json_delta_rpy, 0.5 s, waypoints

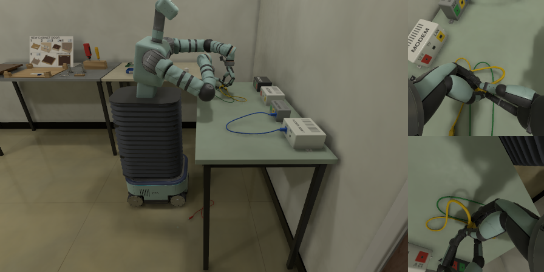R 474 -8 887, 90 8 -42, -43 25 -87, 10, tips 13 26 105, 20 49 105, 6 48 105. L 487 -1 893, -55 2 -84, -75 43 50, 8, tips 13 -29 104, 19 -50 105, 5 -49 105. Base. Camera 327 -1455 1343, 2 87 -50, 100 -2 0

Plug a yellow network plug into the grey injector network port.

{"right": {"position": {"x": -0.3, "y": 0.0, "z": -0.3}, "grip": 0.00, "thumb": {"thumb_x": 1.9, "thumb_y": 16.8, "thumb_z": -5.7}, "index": {"index_x": -1.7, "index_y": -6.8, "index_z": -2.3}, "middle": {"middle_x": -0.8, "middle_y": -7.7, "middle_z": -3.3}}, "left": {"position": {"x": 0.0, "y": 0.0, "z": 0.2}, "grip": 0.17, "thumb": {"thumb_x": 0.5, "thumb_y": 3.7, "thumb_z": -0.7}, "index": {"index_x": 0.4, "index_y": -2.4, "index_z": 0.4}, "middle": {"middle_x": 0.0, "middle_y": -3.6, "middle_z": -0.6}}, "base": {"forward": -0.1, "left": 0.0, "turn_left": 0.0}}
